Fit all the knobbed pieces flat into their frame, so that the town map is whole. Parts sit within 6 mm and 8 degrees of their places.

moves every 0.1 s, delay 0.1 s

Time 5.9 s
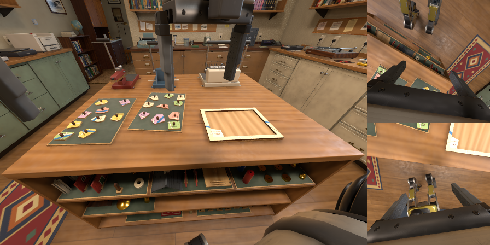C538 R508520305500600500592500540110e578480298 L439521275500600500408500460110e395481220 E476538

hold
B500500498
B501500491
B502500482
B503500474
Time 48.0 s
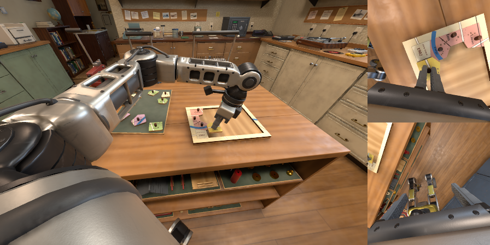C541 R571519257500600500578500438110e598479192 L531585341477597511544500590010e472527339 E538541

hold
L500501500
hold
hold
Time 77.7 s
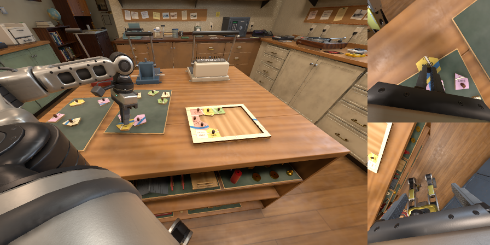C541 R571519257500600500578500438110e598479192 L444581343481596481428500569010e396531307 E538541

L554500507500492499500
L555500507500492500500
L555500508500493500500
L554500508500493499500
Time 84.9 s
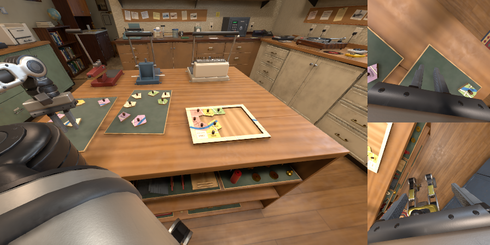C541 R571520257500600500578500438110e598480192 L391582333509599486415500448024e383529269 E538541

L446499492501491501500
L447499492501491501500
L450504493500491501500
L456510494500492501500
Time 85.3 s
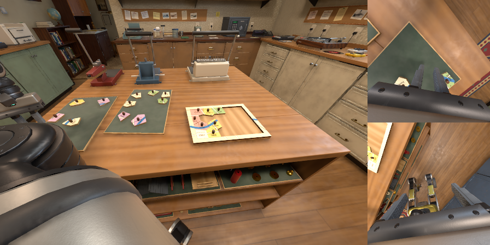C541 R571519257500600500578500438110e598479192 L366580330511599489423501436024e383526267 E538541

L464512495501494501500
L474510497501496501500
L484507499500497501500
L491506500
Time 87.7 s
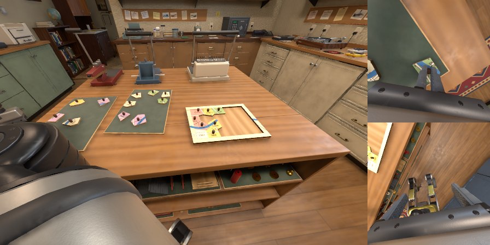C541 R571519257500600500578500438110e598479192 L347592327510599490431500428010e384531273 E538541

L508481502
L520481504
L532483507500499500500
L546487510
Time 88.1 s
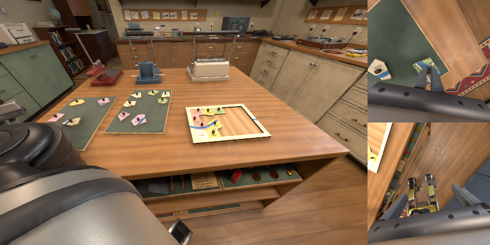C541 R571519257500600500578500438110e598479192 L354585328510599490431500428010e384528271 E538541

L556490512
L562495513
L565499514500499499500e500502501
L566500515e500504509
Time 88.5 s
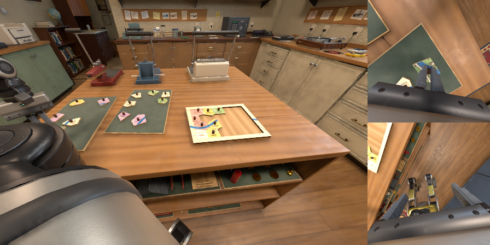C541 R571519257500600500578500438110e598479192 L379581333509599490431499427010e383526267 E538541

L566500515500499499500e500504515
Re500500500 L566500515e501502522
L566501515e503502528
L565501514500499499500
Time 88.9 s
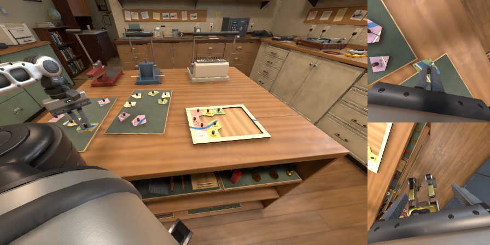C541 R571519257500600500578500438110e598479192 L408582339510599490432499426010e384527273 E538541

L565499514
L565500514
L565500515500499500500
L565500514
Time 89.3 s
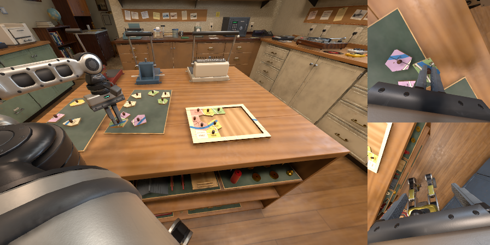C541 R571519257500600500578500438110e598479192 L437582345510599490433500426010e387528290 E538541

L565500514
L565500514500499499500
L564500515
L564500514
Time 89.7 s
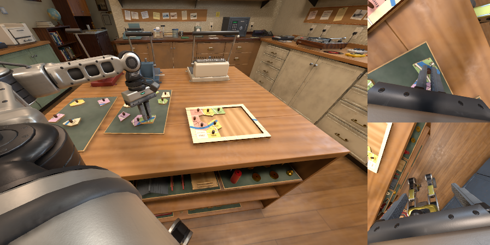C541 R571519257500600500578500438110e598479192 L466582351510599490434499425010e399530312 E538541

L565500514501499500500
L565500514e551504536
L565500514e555501531
L565500515500499499500e559501526
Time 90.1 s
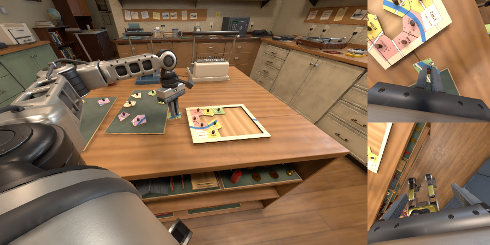C541 R571519257500600500578500438110e598479192 L494582357510599490435499424010e421534330 E538541

L565500514e560500520
L565500514
L564500515
L558502513501499499500
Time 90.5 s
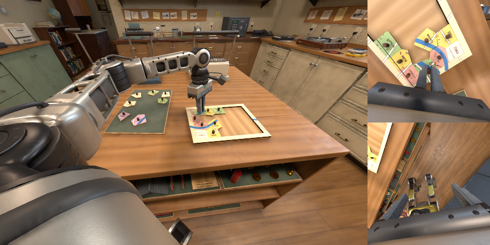C541 R571519257500600500578500438110e598479192 L523581363510599490435499424010e448533339 E538541

L549503511
L537504509
L526506507
L514507505501500500500
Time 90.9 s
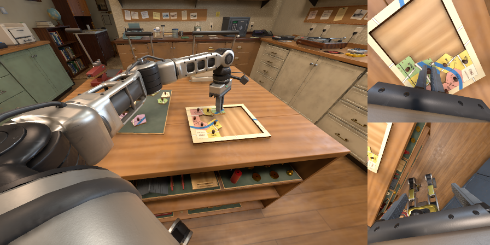C541 R571519257500600500578500438110e598479192 L543583367511599490436499423010e472534339 E538541

L507506503
L503504502
L501503501
L499502501
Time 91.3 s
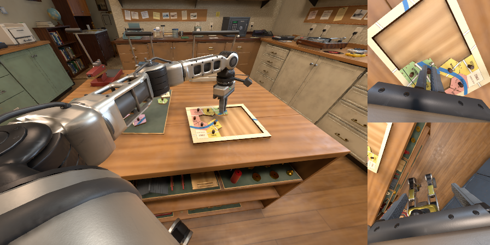C541 R571519257500600500578500438110e598479192 L546585368511599491436500423010e478534337 E538541

L499501500
hold
L500500500
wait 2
L500504500
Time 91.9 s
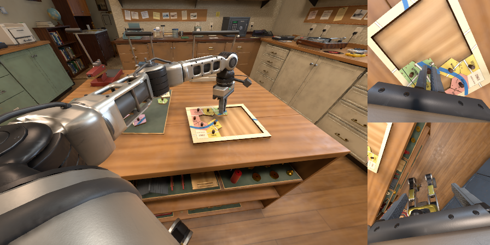C541 R571519257500600500578500438110e598479192 L546586368511599491436500423010e478535337 E538541

L501508500
L501510500
L500509500
L500508500
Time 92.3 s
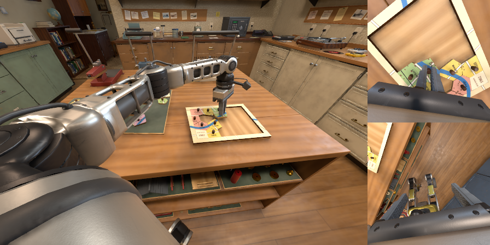C541 R571519257500600500578500438110e598479192 L546589368511599491436500423010e478536337 E538541

L500507500
L500506499
L499504499
L499503500
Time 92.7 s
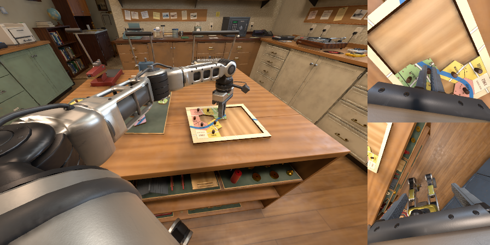C541 R571519257500600500578500438110e598479192 L546592368511599491436500423010e478538337 E538541

hold
hold
hold
L500500500499500500514
hold
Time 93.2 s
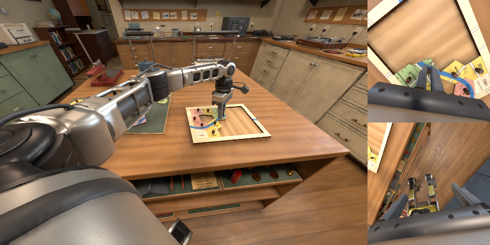C541 R571519257500600500578500438110e598479192 L546593368511599491436500423010e478538337 E538541

hold
hold
L500498500
L500494500
L499488500500501499500
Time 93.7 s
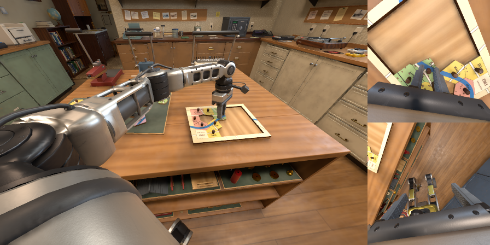C541 R571519257500600500578500438110e598479192 L546593368511599490436499423024e478538337 E538541

L496483500500502499500
L488482499500505500500e487488504
L478484498500509500500
L467488498500513500500
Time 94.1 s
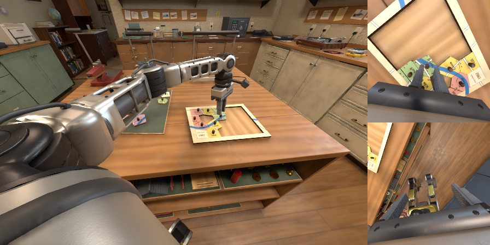C541 R571519257500600500578500438110e598479192 L544586368511599490433500426024e475535338 E538541

L457493498499517500500
L450497497499520499500
L447499496499522499500
L446500496499522500500
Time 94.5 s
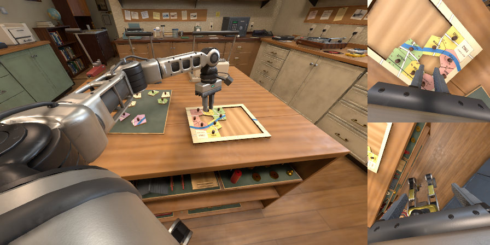C541 R571519257500600500578500438110e598479192 L526583367509599487417500445024e457534340 E538541

L446500497498522500500
L445500497498522500500
L445500497499522501500
L446500497499522501500
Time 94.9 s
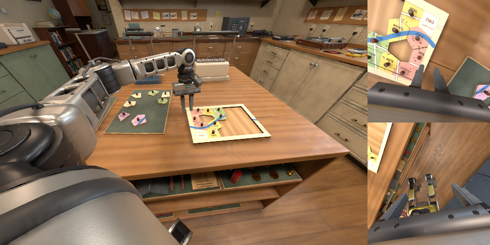C541 R571519257500600500578500438110e598479192 L501583366505598483403500476024e438535337 E538541

L446500497498522500500
L445500497498522500500
L445500497499522501500
L446500497499522501500
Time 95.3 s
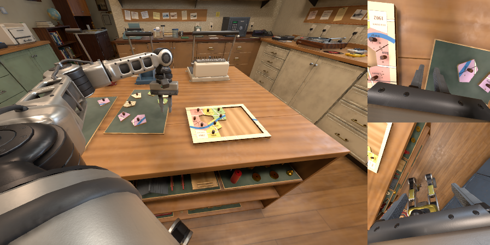C541 R571519257500600500578500438110e598479192 L477583364498598481400500509024e421534330 E538541

L445500497499523501500
L445500498499523501500
L445500498499522501500
L446500498499522501500
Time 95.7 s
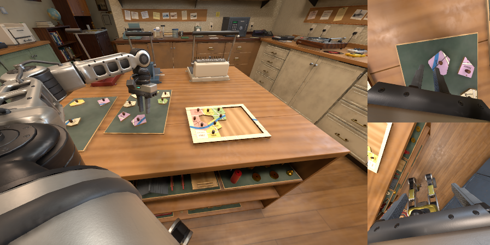C541 R571519257500600500578500438110e598479192 L453583363491598482409499542024e408532321 E538541

L445500498499522501500
L445500498499522501500
L446500498499522501500e481498476
L446500498499523501500e483500476
